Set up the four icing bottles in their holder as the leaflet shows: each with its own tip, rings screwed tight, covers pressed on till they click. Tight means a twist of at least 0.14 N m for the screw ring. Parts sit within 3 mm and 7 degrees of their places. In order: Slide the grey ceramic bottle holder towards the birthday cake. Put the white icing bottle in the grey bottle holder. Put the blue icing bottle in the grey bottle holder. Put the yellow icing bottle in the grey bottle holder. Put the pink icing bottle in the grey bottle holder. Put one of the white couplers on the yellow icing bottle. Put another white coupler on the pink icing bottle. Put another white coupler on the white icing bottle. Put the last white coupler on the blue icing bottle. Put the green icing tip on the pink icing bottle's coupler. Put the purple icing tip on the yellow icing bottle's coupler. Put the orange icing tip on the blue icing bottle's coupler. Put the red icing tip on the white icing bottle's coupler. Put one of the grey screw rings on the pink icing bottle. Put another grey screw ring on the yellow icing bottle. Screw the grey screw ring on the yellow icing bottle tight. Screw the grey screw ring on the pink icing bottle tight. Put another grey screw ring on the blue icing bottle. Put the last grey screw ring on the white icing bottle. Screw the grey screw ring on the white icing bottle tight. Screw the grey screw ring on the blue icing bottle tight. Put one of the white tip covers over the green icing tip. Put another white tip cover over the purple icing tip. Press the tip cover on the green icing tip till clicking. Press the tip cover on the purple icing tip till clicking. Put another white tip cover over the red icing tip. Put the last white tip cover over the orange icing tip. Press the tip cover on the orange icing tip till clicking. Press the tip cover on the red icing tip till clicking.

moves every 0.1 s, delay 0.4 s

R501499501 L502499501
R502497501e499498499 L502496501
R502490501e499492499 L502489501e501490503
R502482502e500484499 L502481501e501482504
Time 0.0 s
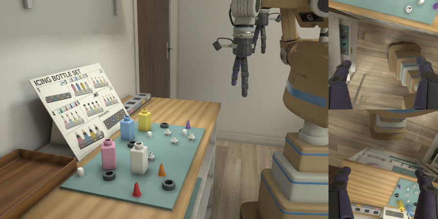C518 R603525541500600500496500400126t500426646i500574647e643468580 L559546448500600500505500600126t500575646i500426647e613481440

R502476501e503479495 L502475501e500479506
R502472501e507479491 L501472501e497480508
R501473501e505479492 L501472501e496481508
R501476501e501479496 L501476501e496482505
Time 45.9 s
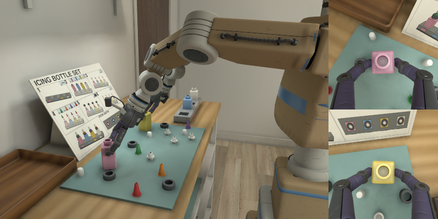C518 R480589504452584526546499589036t500474645i500526646e558509510 L459589429446584489480500598036t500526646i500474646e522507395

R499466496500495501500 L506467508500504500500
R496460489500489500500 L512461519500509500500
R492458483499484500500 L517459528500513499500
R491461481499482500500 L519461533500515499500
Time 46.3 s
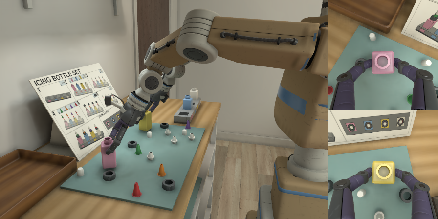C518 R480584503451584525545499589036t500474645i500526646e559506510 L459583430446584490481500598036t500526646i500474646e522504395

R491467483500483500500 L517467531500515500500
R492472486500485500500 L515472526500513500500
R496482490500491500500 L510482516500508500500
R499491495500496500500 L505491507
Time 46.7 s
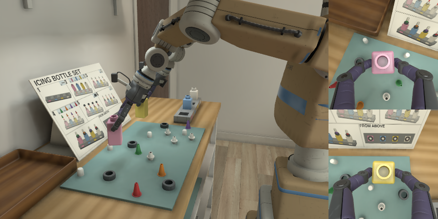C518 R477569497447584514526500597036t500474645i500526646e561496511 L465569440446584499498500600036t500526646i500474646e525494395

R501497499
hold
hold
B499498500
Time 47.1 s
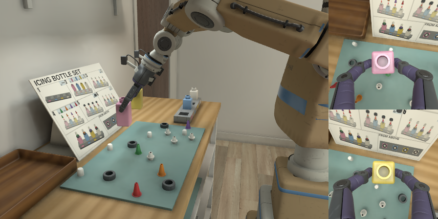C518 R474561492446584506511500599036t500474645i500526646e561492510 L469561449446584506511500599036t500526646i500474646e527489397

B497491497
B495481494
R504498503499500501500 B492472492
B489463489
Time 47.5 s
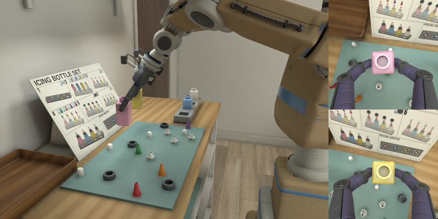C518 R474561493446584506511500599036t500474645i500526646e562492510 L469561449446584506511500599036t500526646i500474646e528489397

L503498501500500500500 B486455486
B485449484
B483444482
B482440481
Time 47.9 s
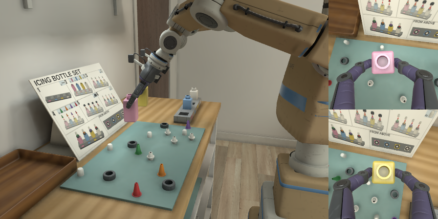C518 R482561506446584507514500599036t500474645i500526646e571492523 L476561463446584507513500599036t500526646i500474646e534489410

B481439481
B482440482
B482440482
B484446483
